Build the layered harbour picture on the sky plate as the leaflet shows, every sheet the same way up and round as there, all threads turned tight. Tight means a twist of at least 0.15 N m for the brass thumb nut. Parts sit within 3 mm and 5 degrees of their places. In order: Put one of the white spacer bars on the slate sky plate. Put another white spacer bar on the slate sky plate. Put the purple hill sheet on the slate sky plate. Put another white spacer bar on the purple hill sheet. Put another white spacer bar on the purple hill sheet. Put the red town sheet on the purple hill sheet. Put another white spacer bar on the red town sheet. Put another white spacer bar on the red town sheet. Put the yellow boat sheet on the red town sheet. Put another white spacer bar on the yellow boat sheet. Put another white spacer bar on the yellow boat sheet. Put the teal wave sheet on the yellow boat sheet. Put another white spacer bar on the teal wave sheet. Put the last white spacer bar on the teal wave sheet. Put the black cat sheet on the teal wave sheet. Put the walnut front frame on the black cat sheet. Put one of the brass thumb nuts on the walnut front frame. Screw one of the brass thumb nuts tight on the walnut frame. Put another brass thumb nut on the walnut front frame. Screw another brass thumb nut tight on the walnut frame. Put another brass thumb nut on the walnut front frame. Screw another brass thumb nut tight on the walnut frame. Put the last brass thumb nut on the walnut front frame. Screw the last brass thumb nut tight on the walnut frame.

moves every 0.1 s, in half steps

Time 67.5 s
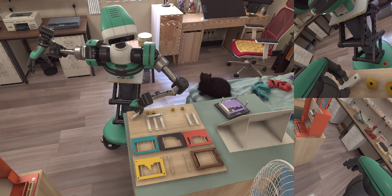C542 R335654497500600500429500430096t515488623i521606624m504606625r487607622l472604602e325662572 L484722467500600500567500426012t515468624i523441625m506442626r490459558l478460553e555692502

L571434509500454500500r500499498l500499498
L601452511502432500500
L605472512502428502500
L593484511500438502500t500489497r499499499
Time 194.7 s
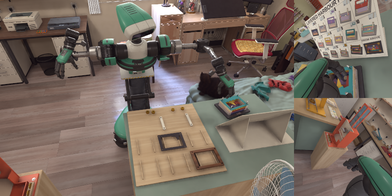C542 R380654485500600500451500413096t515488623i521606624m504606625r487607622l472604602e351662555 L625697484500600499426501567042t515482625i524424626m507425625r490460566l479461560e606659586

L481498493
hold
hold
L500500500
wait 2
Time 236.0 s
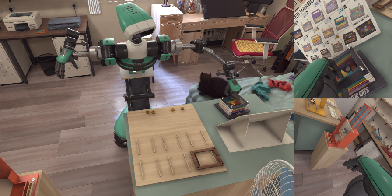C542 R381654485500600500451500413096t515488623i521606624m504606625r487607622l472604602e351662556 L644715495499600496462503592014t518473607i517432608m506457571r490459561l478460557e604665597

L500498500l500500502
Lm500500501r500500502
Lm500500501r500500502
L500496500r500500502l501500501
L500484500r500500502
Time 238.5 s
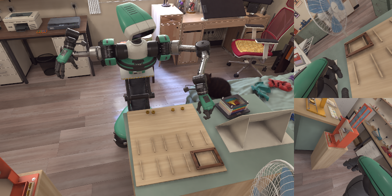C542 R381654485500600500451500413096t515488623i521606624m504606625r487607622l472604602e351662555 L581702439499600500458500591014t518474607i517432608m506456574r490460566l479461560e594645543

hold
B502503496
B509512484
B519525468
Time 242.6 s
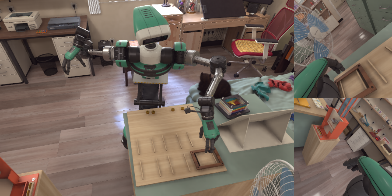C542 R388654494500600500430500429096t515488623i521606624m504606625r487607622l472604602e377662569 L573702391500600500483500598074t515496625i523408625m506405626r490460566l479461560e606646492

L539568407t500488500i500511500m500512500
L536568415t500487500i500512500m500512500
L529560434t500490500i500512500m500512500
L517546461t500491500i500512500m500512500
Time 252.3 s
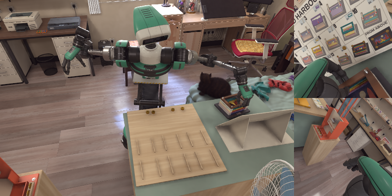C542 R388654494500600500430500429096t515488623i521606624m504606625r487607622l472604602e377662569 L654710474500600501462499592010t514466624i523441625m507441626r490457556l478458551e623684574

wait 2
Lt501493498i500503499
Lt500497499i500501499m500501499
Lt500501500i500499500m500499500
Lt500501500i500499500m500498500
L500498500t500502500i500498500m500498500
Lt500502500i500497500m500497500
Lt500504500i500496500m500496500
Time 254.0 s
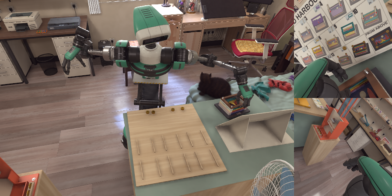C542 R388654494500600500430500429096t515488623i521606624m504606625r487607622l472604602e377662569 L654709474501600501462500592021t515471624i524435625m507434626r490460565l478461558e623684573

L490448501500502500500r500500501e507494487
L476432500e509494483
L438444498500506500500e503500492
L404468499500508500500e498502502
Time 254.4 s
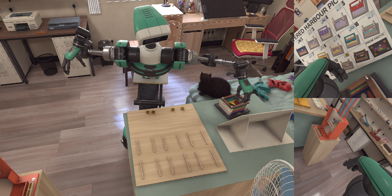C542 R388654494500600500430500429096t515488623i521606624m504606625r487607622l472604602e377662569 L648698473501600500464500593022t515471624i524435625m507434626r490460566l479461560e625683571

L396490500500508502500e496502506
L408500499500506502500e498500504
L434504499500504502500e498504504
L460504499
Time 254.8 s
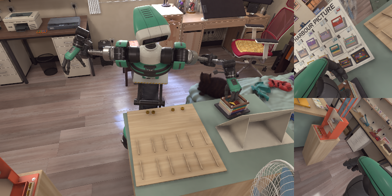C542 R388654494500600500430500429096t515488623i521606624m504606625r487607622l472604602e377662569 L629696473501600500468500595022t515471624i524435625m507434626r490460566l479461560e624684573

L482502499500502502500
hold
hold
hold
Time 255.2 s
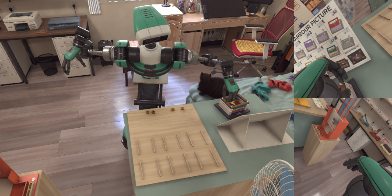C542 R388654494500600500430500429096t515488623i521606624m504606625r487607622l472604602e377662569 L626697473500600500469500595022t515471624i524435625m507434626r490460566l479461560e624684573

B500502503
B498507513
B496514528
L506502502500500500500 B494521543
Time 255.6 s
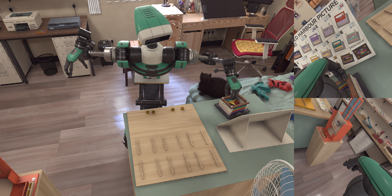C542 R395654488501600500434500425096t515488623i521606624m504606625r487607622l472604602e380662565 L635696480500600500463500593022t515471624i524435625m507434626r490460566l479461560e627684578

B492528555
B490533565
B488536572
B488537576
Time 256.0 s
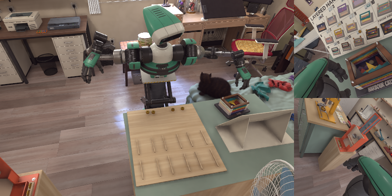C542 R427654472500600500450500414096t515488623i521606624m504606625r487607622l472604602e396662546 L664697510500600500446500584022t515471624i524435625m507434626r490460566l479461560e636684602

B488537575
B489535571
B490532564
B492527555
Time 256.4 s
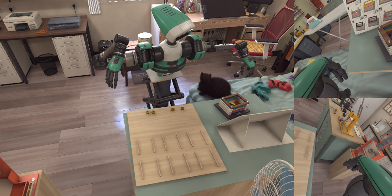C542 R462654463500600500468500405096t515488623i521606624m504606625r487607622l472604602e417662528 L686697547500600500431500572022t515471624i524435625m507434626r490460566l479461560e641684632

B494521542
B496514527
B498507512
hold
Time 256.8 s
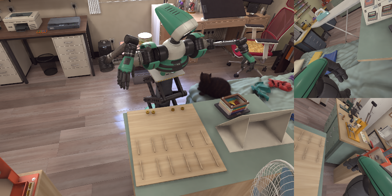C542 R474654461500600500474500403096t515488623i521606624m504606625r487607622l472604602e427662521 L692697560500600500426500567022t515471624i524435625m507434626r490460566l479461560e641684645

hold
hold
hold
hold
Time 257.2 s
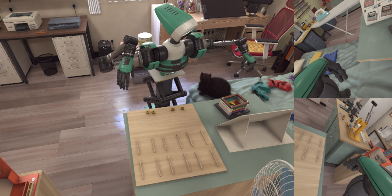C542 R474654461500600500474500403096t515488623i521606624m504606625r487607622l472604602e427662522 L692697560500600500426500567022t515471624i524435625m507434626r490460566l479461560e641684645

L493500490t500504500i500496500m499497500
L482498475500502500500
L466498452500506500500
L455498433500508500500m500499500e536480475
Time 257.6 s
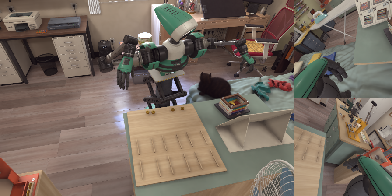C542 R473654461500600500474500403096t515488623i521606624m504606625r487607622l472604602e427662522 L687697553500600500428500569029t515475624i524431625m506431626r490460566l479461560e643682644

L442498414500508500500e550470464
L433498403500508500500e560460448
L428498397500510500500
L426498395500510500500
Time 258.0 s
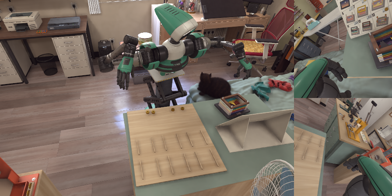C542 R473654461500600500474500403096t515488623i521606624m504606625r487607622l472604602e427662522 L673696532500600501433499574029t515475624i524431625m506431626r490460566l479461560e655673634

L424498397498510500500
L421500399498512500500
L415502408498512500500
L408504414498510500500
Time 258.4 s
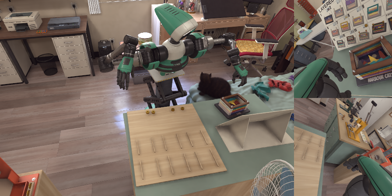C542 R473654461500600500474500403096t515488623i521606624m504606625r487607622l472604602e427662522 L656697512500600500439500579029t515475624i524431625m506431626r490460566l479461560e667659615

L398508423498510500500e518436392
L393512434500510500500e510438391
L388514446500508500500e498442388
L382516454498508500500e490454388
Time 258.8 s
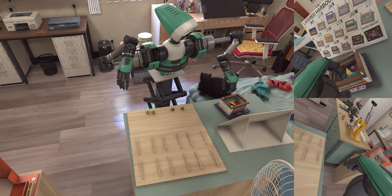C542 R473654461500600500474500403096t515488623i521606624m504606625r487607622l472604602e427662522 L634700498501600501444500583029t515475624i524431625m506431626r490460566l479461560e669646592

L379518463498508500500e480458387
L378522471500508502500e470462388
L378522473500508502500e458470385
L378520473498508500500e447482383
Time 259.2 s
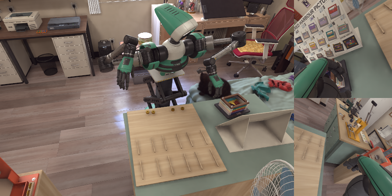C542 R473654461500600500474500403096t515488623i521606624m504606625r487607622l472604602e427662522 L608704491500600500449500586029t515475624i524431625m506431626r490460566l479461560e663638567

L378520475498508500500e438484388
L378522475498508502500e426490393
L376522475500508502500
L378522475500510500500
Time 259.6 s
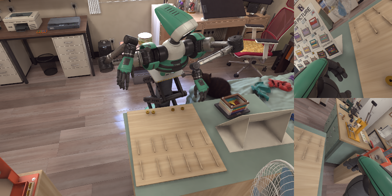C542 R473654461500600500474500403096t515488623i521606624m504606625r487607622l472604602e427662521 L582709486500600500454500589029t515475624i524431625m506431626r490460566l479461560e648636544

L386520476500508500500e412508418
L398520479498506500500e415508436
L423530486498506502500
L447540490
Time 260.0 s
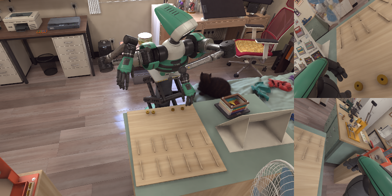C542 R473654461500600500474500403096t515488623i521606624m504606625r487607622l472604602e427662522 L563714482500600500458500591029t515475624i524431625m506431626r490460566l479461560e631638530

L475540494
L492532497
L500518500
hold
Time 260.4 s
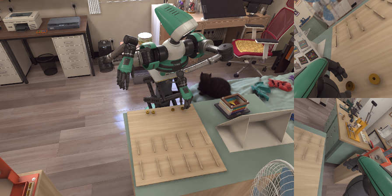C542 R473654461500600500474500403096t515488623i521606624m504606625r487607622l472604602e427662522 L561720481500600500458500591029t515475624i524431625m506431626r490460566l479461560e627642527

hold
hold
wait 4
L500504500
L500510500500498500500
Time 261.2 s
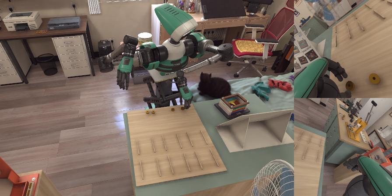C542 R473654461500600500474500403096t515488623i521606624m504606625r487607622l472604602e427662522 L561721481500600500458500591029t515475624i524431625m506431626r490460566l479461560e628642527

L498516500
L498518500500498498500
L498518500
L500514500
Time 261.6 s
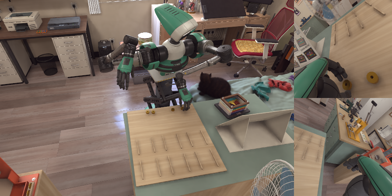C542 R473654461500600500474500403096t515488623i521606624m504606625r487607622l472604602e427662522 L560724481501600500457500590029t515475624i524431625m506431626r490460566l479461560e626644525

L500508500
hold
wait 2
Lt500496500i500505500m500506500
hold
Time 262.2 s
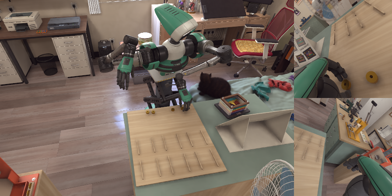C542 R473654461500600500474500403096t515488623i521606624m504606625r487607622l472604602e427662522 L560725481501600500457500590027t515474624i524432625m506432626r490460566l479461560e626645525

Lt500496500i500505500m500506500
Lt500496500i500504500m500504499
Lt500501500i500501500m500501499
Lt500496499i500502499m500503499r500500499l500500499
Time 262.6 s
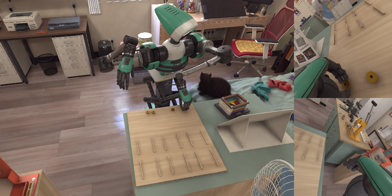C542 R473654461500600500474500403096t515488623i521606624m504606625r487607622l472604602e427662522 L560725481501600500457500590020t515472624i524437626m506437625r490460566l479461560e626645525

Lt501491498i499503499m500504499r500500497l500500497
Lt501488497i499504499m500505498l501500497
Li499504499r500500497
Li499506498m500506497r500500497l501499497
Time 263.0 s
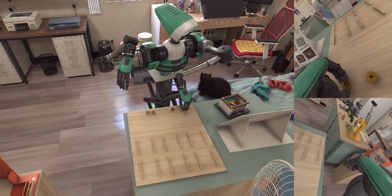C542 R473654461500600500474500403096t515488623i521606624m504606625r487607622l472604602e427662522 L560725481501600500457500590017t515470624i524437625m506438625r490460563l479461557e626645525

Lm500506498
Lr500500497l500500498
Lr500499497l500500498
L500492500
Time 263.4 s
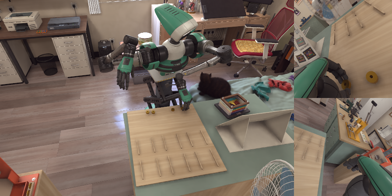C542 R473654461500600500474500403096t515488623i521606624m504606625r487607622l472604602e427662522 L560725481501600500457500590017t515470624i523437625m506438625r490460560l479461554e626645525

L502480500e504482506
L516460497500492500500r500499498l500499498
L535442491500480500500
L567440483500462502500
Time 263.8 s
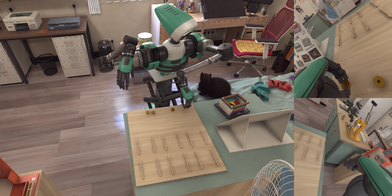C542 R473654461500600500474500403096t515488623i521606624m504606625r487607622l472604602e427662522 L564718480500600500451500587017t515470624i523437625m506438625r490459557l479460552e628641527

L600452475500444502500t500489497r499499499l500499499e536482525
L620464469500434500500e536486525
L626470469500430500500e534492524
L626472469500428500500
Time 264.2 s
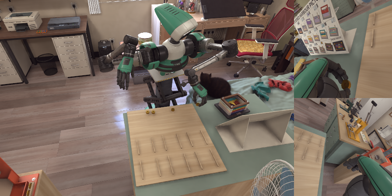C542 R473654461500600500474500403096t515488623i521606624m504606625r487607622l472604602e427662522 L587709475499600500418499558017t515470624i523437625m506438625r490458556l478459551e636638533

L626468467500428498500
L626468467500430498500
L626470469500430500500e513502509
L627472475500428500500e502488506
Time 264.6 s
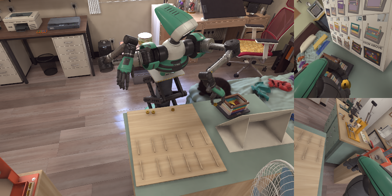C542 R473654461500600500474500403096t515488623i521606624m504606625r487607622l472604602e427662522 L613703468499600500401499510017t515470624i523437625m506438625r490458556l478459551e641639536

L627472481500428498500e494484502
L628478495500430498500e500492502
L629482513500430498500e509494507
L627492533500432500500e519500515
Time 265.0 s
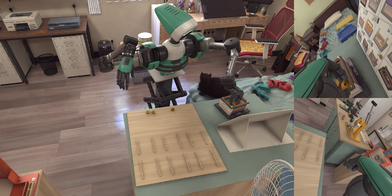C542 R473654461500600500474500403096t515488623i521606624m504606625r487607622l472604602e427662522 L640699467499600501408500460017t515470624i523437625m506438625r490458556l478459551e641637537

L624494547498434500500e530504520
L614500554500440498500
L600502551500448498500
L573508537500462500500
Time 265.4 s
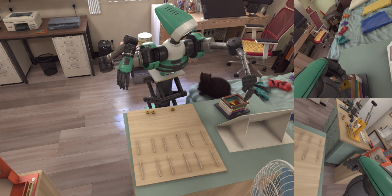C542 R474654461500600500474500403096t515488623i521606624m504606625r487607622l472604602e427662522 L664699477500600500434500425017t515470624i523438625m506438625r490458556l478459551e647639542

L542518521500478500500
L515520509
L504510502500498498500t502489497r500499499
hold
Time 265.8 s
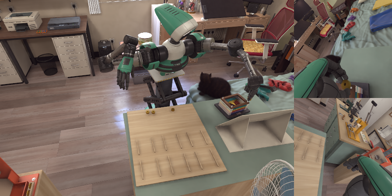C542 R473654461500600500474500403096t515488623i521606624m504606625r487607622l472604602e427662522 L670702480500600500442500418017t515470624i523437625m506438625r490458556l478459551e649642543

hold
hold
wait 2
L498500502
hold
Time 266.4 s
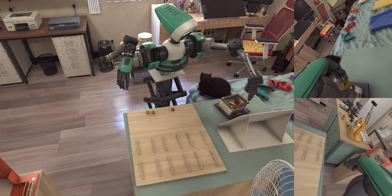C542 R473654461500600500474500403096t515488623i521606624m504606625r487607622l472604602e427662522 L669702480500600500442500418017t515470624i523437625m506438625r490457556l478458551e649642543

hold
L498498500
hold
hold
L500502500502500502500
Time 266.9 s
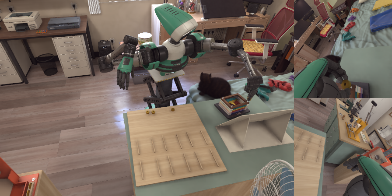C542 R473654461500600500474500403096t515488623i521606624m504606625r487607622l472604602e427662522 L669702480500600500442500418017t515470624i523437625m506438625r490457556l478458551e649642543

L498506500504500502500
L498510500
L498512500
L500512500
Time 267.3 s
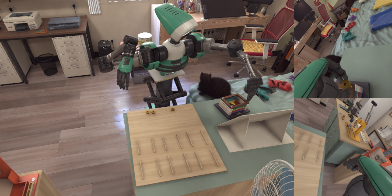C542 R473654461500600500474500403096t515488623i521606624m504606625r487607622l472604602e427662522 L669704480499600502442501418017t515470624i523437625m506438625r490457556l478458551e649643542

L500510500
hold
hold
hold
L500502502
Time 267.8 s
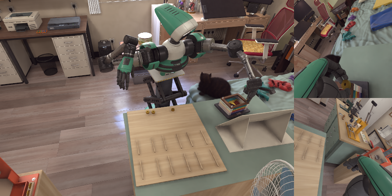C542 R473654461500600500474500403096t515488623i521606624m504606625r487607622l472604602e427662522 L669706480499600502442501418017t515470624i523437625m506438625r490457556l478458551e649644542

L500506502498506498500t501488497
L500506502498534498500e516482525
L502502502498566500500
L502502504500594500500m500506498
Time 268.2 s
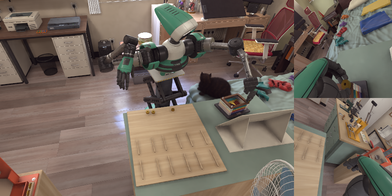C542 R473654461500600500474500403096t515488623i521606624m504606625r487607622l472604602e427662522 L669706480500600500425500434017t515470624i523437625m506438625r490457556l478458551e652641546

L504504504500608500500e546476577
L504504502500612500500
L502504502502610502500
L502504502502604500500e545522589
